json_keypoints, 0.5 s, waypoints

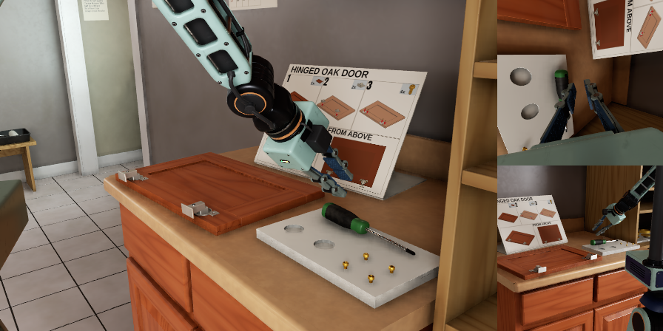R 645 83 103, 64 35 -68, 54 43 73, 22. Base. Camera 319 -657 378, 20 93 -29, 98 -22 -3
{"arm": {"points": [567.8, 41.6, 184.9, 633.8, 74.4, 87.9, 656.5, 92.5, 118.7]}, "base": [0.0, 0.0, 0.000]}

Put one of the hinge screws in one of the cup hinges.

{"arm": {"points": [571.2, 8.4, 198.4, 631.6, 26.1, 94.1, 631.1, 65.7, 109.0]}, "base": [-0.2, 0.0, 0.000]}
